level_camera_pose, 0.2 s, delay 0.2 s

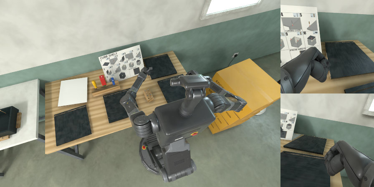R 439 1172 891, -57 78 25, -10 -37 92, 0, tips 22 44 81, 17 50 123, 6 44 74, -10 41 66, -22 39 60. L 75 1172 944, 56 77 30, 43 4 -90, 0, tips 21 -44 80, 17 -48 124, 6 -44 75, -10 -40 66, -22 -38 60. Base. Camera 2033, -1 86 51, 100 2 0
R610793473443578525490463592000t500500500i500500500m500500500r500500500l500500500 L519793486556577530543504410000t500500500i500500500m500500500r500500500l500500500 B500500500

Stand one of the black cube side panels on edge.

R604798488i498500500 L519798486556577530543504410000m500501500
